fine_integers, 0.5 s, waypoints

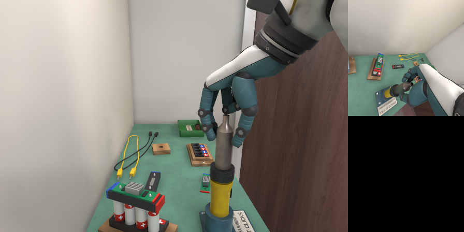R 471 -312 988, 0 0 -100, 15 -99 0, 26, tips 15 27 124, 24 67 125, 6 68 125, -10 42 56, -22 41 51. Base. Camera 707 -95 1103, -52 -81 -27, -84 54 1
47132,-31163,98775,-31300,-2434,26,2575,1458,2654,12434,2433,6703,12528,580,6755,12469,-974,4229,5632,-2169,4124,5109,0,0,0

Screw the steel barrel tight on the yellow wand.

47016,-31369,98760,-25070,-18909,-39,3091,1493,2387,12443,2343,6911,12534,576,7046,12492,-966,4007,6323,-2177,4001,5834,1,2,0
